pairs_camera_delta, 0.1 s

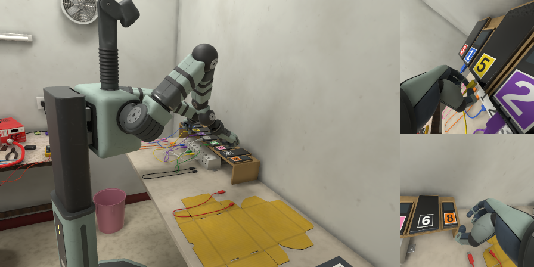R 132 56 1209, 4 66 75, 97 15 -19, 14, tips 14 21 91, 14 59 92, 6 36 62, -8 33 55. L -79 -7 1622, -20 89 42, 38 46 -80, 1, tips 15 -29 90, 15 -48 92, 5 -38 53, -9 -36 47. Base. Camera 647, 8 -94 -33

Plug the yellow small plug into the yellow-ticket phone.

R: position x=+0 y=+0 z=+0 grip=-1 thumb thumb_x=+0 thumb_y=+0 thumb_z=+0 index index_x=+0 index_y=+0 index_z=+0 middle middle_x=+0 middle_y=+0 middle_z=-1 ring ring_x=+0 ring_y=+0 ring_z=+0 | L: position x=-1 y=+0 z=-1 rotation rx=+0.4 ry=-2.7 rz=-1.3 grip=-1 thumb thumb_x=+2 thumb_y=-13 thumb_z=-6 index index_x=+3 index_y=+13 index_z=-10 ring ring_x=+0 ring_y=+0 ring_z=+0 | base forward=+0 left=+0 turn_left=+0.0
